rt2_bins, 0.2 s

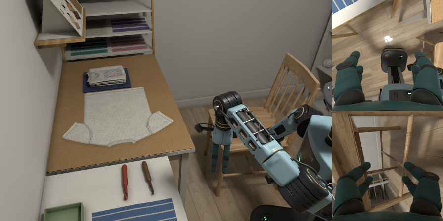R 93 -403 324, 24 -90 -37, -10 36 -93, 69, tips 19 -43 131, 19 42 131, -19 43 131, -19 -43 131. L 461 111 929, 0 0 -100, 0 -100 0, 112, tips 19 66 131, 19 -66 131, -19 -66 131, -19 66 131. Base. Camera 531 817 1640, 13 -79 -60, -99 -17 0

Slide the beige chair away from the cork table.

0 128 128 112 128 128 128 96 128 128 128 128 128 128 128 128 128 128 128 128 128 128 128 128 128 128 0 128 128 128 128 128 128 128 128 128 128 128 128 128 128 128
